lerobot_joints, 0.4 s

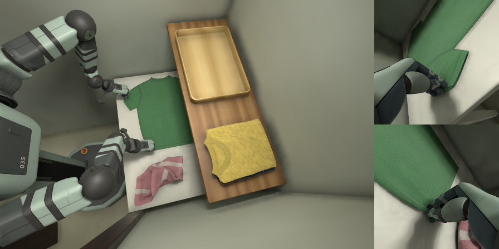R joints 87 -13 43 83 47 35 5, 466 47 14, 0 0 -100, 100 7 0, 0, tips 12 34 105, 18 43 106, 3 41 105, -10 38 103. L joints 99 34 -16 117 -41 47 -53, 356 346 17, 0 1 -100, -100 -7 0, 0, tips 10 -47 102, 18 -39 105, 4 -32 101, -10 -39 102. Torso joints 786. Base. Camera 545 -157 965, 14 30 -94, 98 -14 10
{"right_j1.pos": 87.2, "right_j2.pos": -13.2, "right_j3.pos": 42.8, "right_j4.pos": 83.0, "right_j5.pos": 46.6, "right_j6.pos": 34.6, "right_j7.pos": 5.1, "right_grip.pos": 0, "right_thumb_x.pos": 12.1, "right_thumb_y.pos": 33.7, "right_thumb_z.pos": 105.0, "right_index_x.pos": 18.3, "right_index_y.pos": 43.4, "right_index_z.pos": 105.9, "right_middle_x.pos": 2.7, "right_middle_y.pos": 41.0, "right_middle_z.pos": 105.3, "right_ring_x.pos": -10.5, "right_ring_y.pos": 37.9, "right_ring_z.pos": 102.6, "left_j1.pos": 99.0, "left_j2.pos": 34.3, "left_j3.pos": -15.6, "left_j4.pos": 117.2, "left_j5.pos": -41.4, "left_j6.pos": 47.0, "left_j7.pos": -53.1, "left_grip.pos": 0, "left_thumb_x.pos": 10.4, "left_thumb_y.pos": -47.3, "left_thumb_z.pos": 101.7, "left_index_x.pos": 17.8, "left_index_y.pos": -39.3, "left_index_z.pos": 104.5, "left_middle_x.pos": 4.2, "left_middle_y.pos": -32.1, "left_middle_z.pos": 101.0, "left_ring_x.pos": -10.5, "left_ring_y.pos": -38.6, "left_ring_z.pos": 102.4, "t1.pos": 786.1, "forward.pos": 0.0, "left.pos": 0.0, "turn_left.pos": 0.0}

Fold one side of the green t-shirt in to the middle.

{"right_j1.pos": 88.5, "right_j2.pos": -12.7, "right_j3.pos": 43.4, "right_j4.pos": 84.3, "right_j5.pos": 47.2, "right_j6.pos": 34.3, "right_j7.pos": 5.5, "right_grip.pos": 0, "right_thumb_x.pos": 18.5, "right_thumb_y.pos": 71.8, "right_thumb_z.pos": 80.7, "right_index_x.pos": 15.1, "right_index_y.pos": 18.8, "right_index_z.pos": 92.7, "right_middle_x.pos": 5.0, "right_middle_y.pos": 29.0, "right_middle_z.pos": 98.1, "right_ring_x.pos": -10.5, "right_ring_y.pos": 37.8, "right_ring_z.pos": 102.6, "left_j1.pos": 105.3, "left_j2.pos": 33.5, "left_j3.pos": -18.7, "left_j4.pos": 120.5, "left_j5.pos": -39.7, "left_j6.pos": 44.5, "left_j7.pos": -51.9, "left_grip.pos": 0, "left_thumb_x.pos": 18.4, "left_thumb_y.pos": -75.3, "left_thumb_z.pos": 82.7, "left_index_x.pos": 15.0, "left_index_y.pos": -18.3, "left_index_z.pos": 92.8, "left_middle_x.pos": 4.9, "left_middle_y.pos": -28.9, "left_middle_z.pos": 99.2, "left_ring_x.pos": -10.5, "left_ring_y.pos": -38.5, "left_ring_z.pos": 102.4, "t1.pos": 786.2, "forward.pos": -0.2, "left.pos": -0.2, "turn_left.pos": 0.0}
